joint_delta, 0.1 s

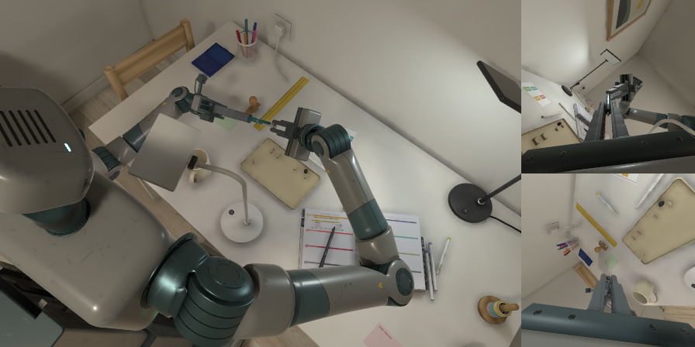R joints 43 42 -44 122 -109 66 125, 569 -73 247, 27 69 -67, -82 -20 -54, 12. L joints 16 15 -14 85 -58 72 -28, 568 33 212, 7 -96 26, -52 19 84, 12. Torso joints 753. Base. Camera 61 -329 1120, 37 22 -90, 53 -85 1

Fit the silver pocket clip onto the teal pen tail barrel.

R502497499495500501498496 L500500500500500500500488 B500500500
